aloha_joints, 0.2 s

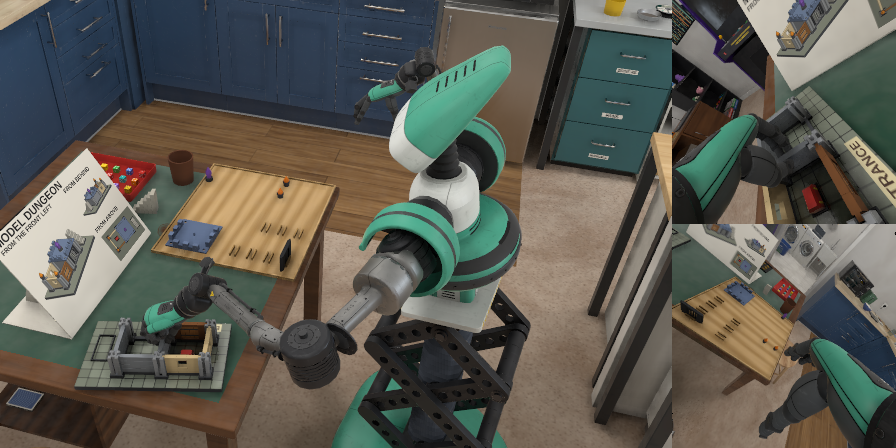R joints 15 55 43 139 82 -113 18, 336 -341 316, 1 0 -100, 98 20 1, 96, tips 15 -12 123, 21 106 124, 4 106 125, -13 107 122, -28 104 102. L joints 64 79 -69 106 42 -56 66, 543 416 79, 7 3 -100, -91 -40 -8, 5, tips 15 -39 123, 23 -59 125, 6 -59 125, -10 -43 56, -22 -42 51. Torso joints 219. Base. Camera -203 1206 1255, 30 -72 -62, -91 -42 4
[1.111, 1.372, -1.206, 1.849, 0.727, -0.979, 1.157, 0.05, 0.015, -0.039, 0.123, 0.023, -0.059, 0.125, 0.006, -0.059, 0.125, -0.010, -0.043, 0.056, -0.022, -0.042, 0.051, 0.265, 0.960, 0.757, 2.432, 1.423, -1.981, 0.315, 1.00, 0.015, -0.012, 0.123, 0.021, 0.106, 0.124, 0.004, 0.106, 0.125, -0.013, 0.107, 0.122, -0.028, 0.104, 0.102, 0.219, 0.000, 0.000, 0.000]

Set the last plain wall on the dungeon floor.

[1.103, 1.368, -1.209, 1.844, 0.718, -0.972, 1.165, 0.00, 0.015, -0.042, 0.122, 0.023, -0.057, 0.124, 0.006, -0.057, 0.124, -0.010, -0.043, 0.056, -0.021, -0.041, 0.051, 0.265, 0.960, 0.757, 2.432, 1.423, -1.981, 0.315, 1.00, 0.015, -0.012, 0.123, 0.021, 0.106, 0.124, 0.004, 0.106, 0.125, -0.013, 0.107, 0.122, -0.028, 0.104, 0.102, 0.219, 0.000, 0.000, 0.000]
